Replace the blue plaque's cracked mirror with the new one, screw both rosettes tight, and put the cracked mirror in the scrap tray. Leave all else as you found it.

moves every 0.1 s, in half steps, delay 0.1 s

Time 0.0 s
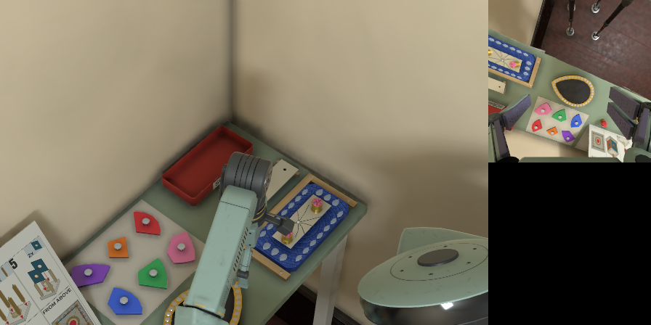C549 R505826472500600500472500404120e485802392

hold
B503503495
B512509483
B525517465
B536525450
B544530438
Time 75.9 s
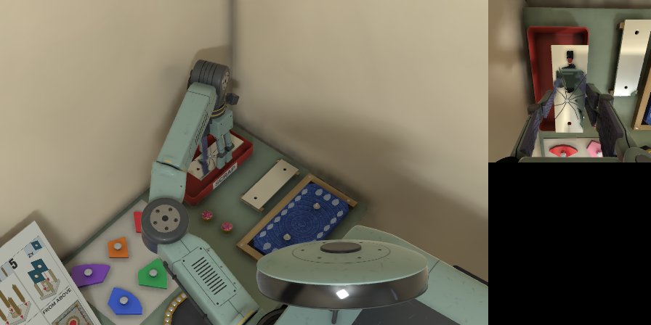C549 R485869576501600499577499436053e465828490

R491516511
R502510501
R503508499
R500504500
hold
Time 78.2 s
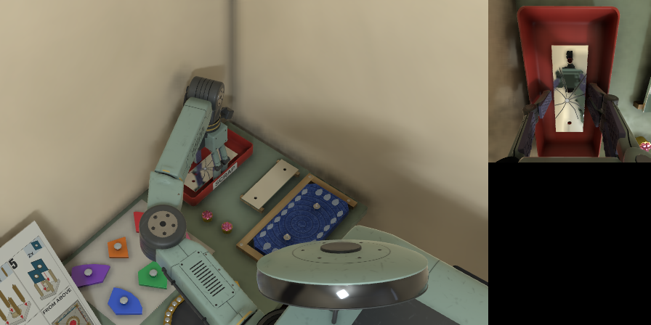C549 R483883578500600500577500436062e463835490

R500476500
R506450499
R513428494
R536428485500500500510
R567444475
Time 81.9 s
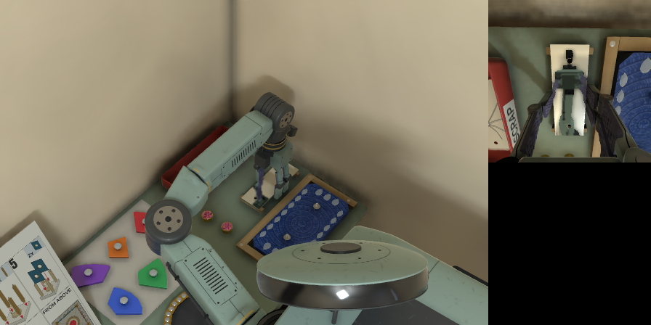C549 R520883564500600500578500437053e466833492

R502462497
R514442478
R527438456
R539452430
R550474410
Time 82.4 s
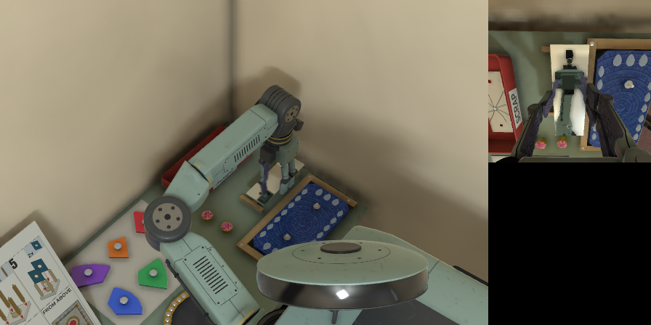C549 R524872558500600500578500437053e466827491

R557494403
R555504407e489496488
R545516422e492506494
R532524444
R519524467
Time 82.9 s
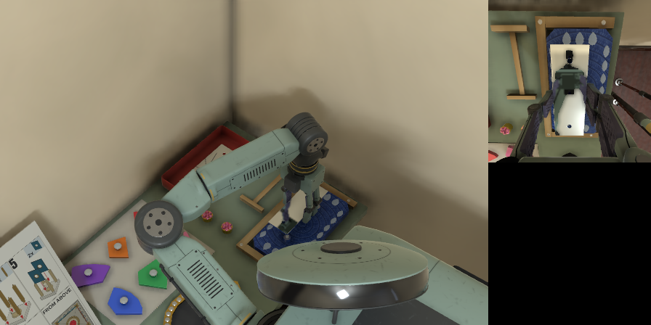C549 R537872536500600501578501437053e462824486

R508516488
R501510498
R501506503
R500504500
R500502500
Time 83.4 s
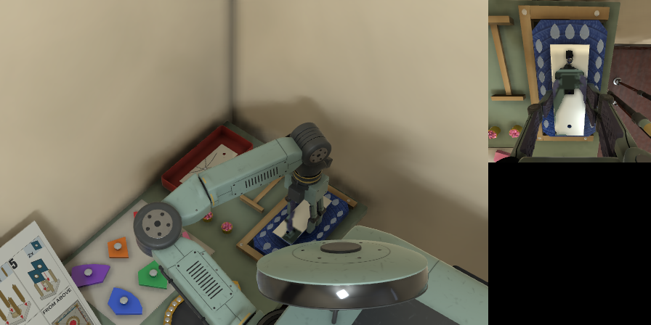C549 R538875533500600500578500437053e462826486

hold
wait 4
R500504500
R500508500
R500510500
R500508500
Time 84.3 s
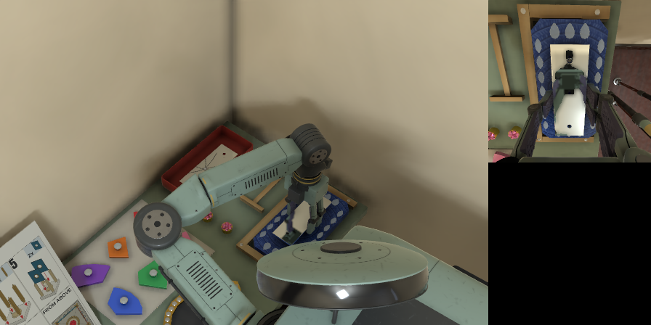C549 R538876533500600500578500437053e462826486

R500508500
R500508500
R500510500
R500510500
R500508500
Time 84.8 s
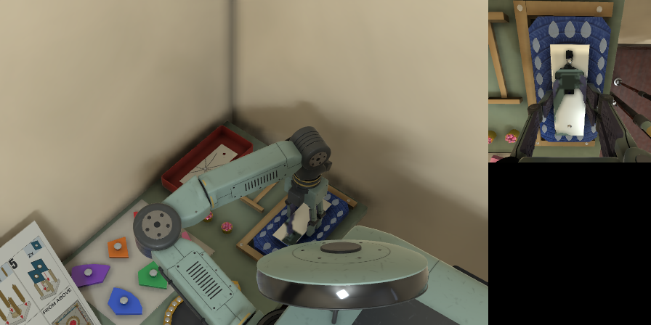C549 R538878533500600500578500437053e461827487

hold
hold
R500500500500500500510
hold
hold
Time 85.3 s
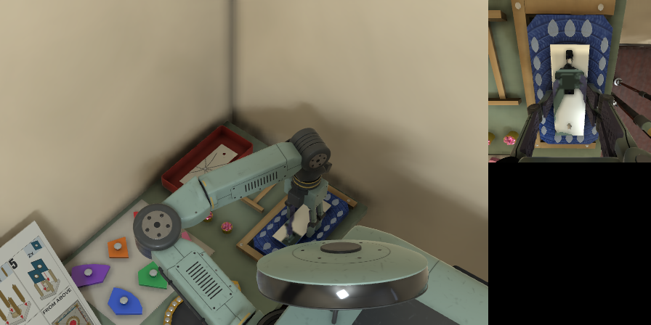C549 R538879533500600500578500437056e461828487

hold
R500492500
R500476500
R487458501500492500500
R463446505500478500500
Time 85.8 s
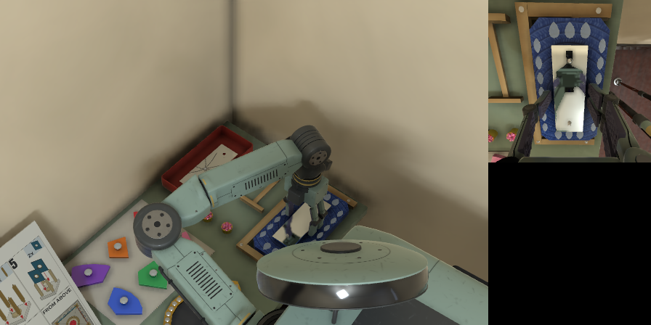C549 R538876533500600500578500437063e462827486

R434452509500462500478
R407470513500448500500
R393488513500442500500
R390498514500440500500
R390500514499438502500
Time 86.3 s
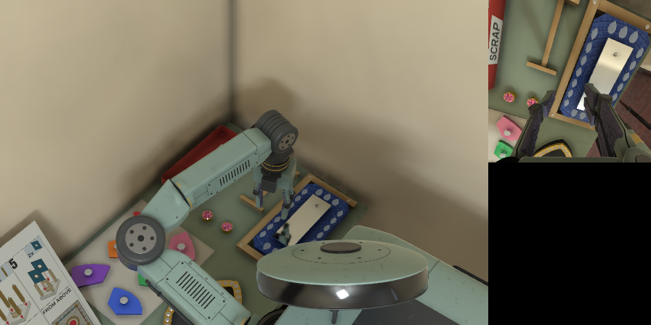C549 R518868536501600500596499472047e454822475

R392500515499438502500e471500450
R393502513501438503500
R393508513502438501500
R409518511500448500500
R431530510500462500500
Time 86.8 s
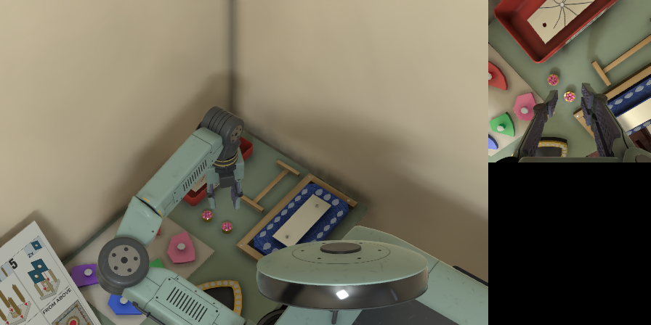C549 R490869539500600500596499527041e447821462

R461534505499478502500
R482526502501490503500
R497514501
R500508500
hold
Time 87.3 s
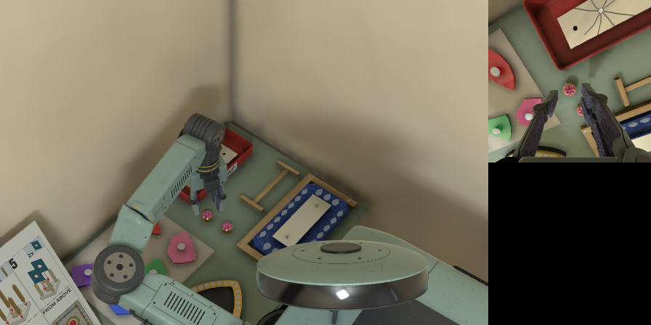C549 R483875540500600500591500541041e445823459

R500502500
hold
hold
R500516500
R500530500
R500538500
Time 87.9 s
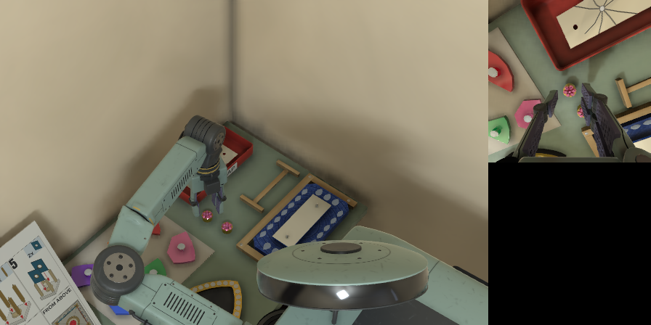C549 R483877540499600500591500540041e444824459

R502534501
R500522500
hold
hold
R500498500500500500476
hold
